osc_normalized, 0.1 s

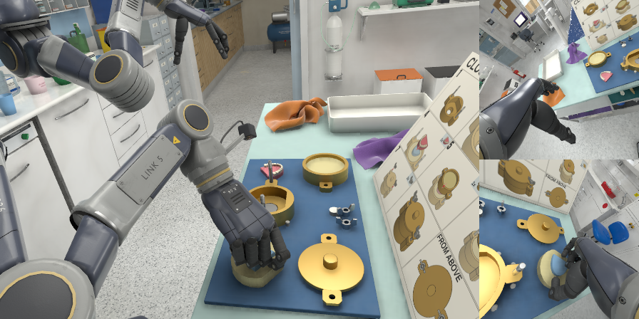R 446 -285 30, 0 0 -100, 49 -87 0, 30, tips 16 16 107, 16 78 107, 6 44 75, -10 40 66, -21 39 60. L 460 181 262, 0 0 -100, -98 17 0, 96, tips 15 12 123, 21 -106 124, 4 -106 125, -13 -107 122, -28 -104 102. Base. Camera 365 -688 433, 16 87 -47, 97 -24 -11

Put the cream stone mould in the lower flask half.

[0.000, 0.000, 0.000, 0.000, 0.000, 0.000, 0.37, 0.000, 0.000, 0.000, 0.000, 0.000, 0.000, 0.000, 0.000, 0.000, 0.000, 0.000, 0.000, 0.000, 0.000, 0.000, 0.000, 0.000, 0.000, 0.000, 0.000, 0.000, -1.00, 0.000, 0.000, 0.000, 0.000, 0.000, 0.000, 0.000, 0.000, 0.000, 0.000, 0.000, 0.000, 0.000, 0.000, 0.000, 0.000, 0.000, 0.000]
